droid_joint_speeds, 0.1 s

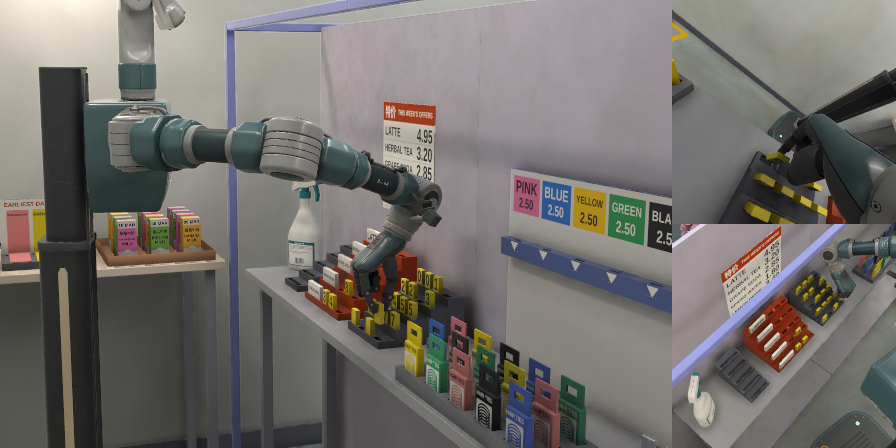R joints 92 40 -111 79 108 -99 -156, 509 -234 79, 10 2 -99, -97 -22 -10, 0, tips 15 36 124, 17 57 126, 7 43 69, -10 40 61, -21 41 55. Torso joints 624. Base. Camera 218 -1996 519, 12 98 -16, 99 -12 0

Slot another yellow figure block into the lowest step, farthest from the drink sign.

[0.13, 0.06, 0.13, 0.06, 0.16, -0.16, 0.29, 1.00, 0.000, 0.000, 0.000, 0.004, -0.009, 0.001, 0.000, 0.000, 0.000, 0.000, 0.000, 0.000, 0.000, 0.000, 0.000, 0.000, 0.000, 0.000, 0.00]
